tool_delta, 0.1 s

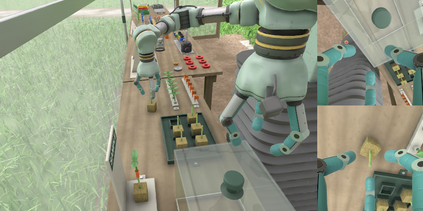R -67 441 805, 0 100 0, 97 0 -23, 53, tips 0 -34 146, 30 17 146, -30 17 146. L 153 250 274, 0 100 0, -100 0 -9, 54, tips 0 35 147, 30 -18 147, -31 -17 147. Base. Camera 539, -4 54 84, 100 7 0

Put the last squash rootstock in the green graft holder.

R500499539500500501501t500501500i500500500m500500500 L500500500500500500501t500500500i500500500m500500500 B500500500
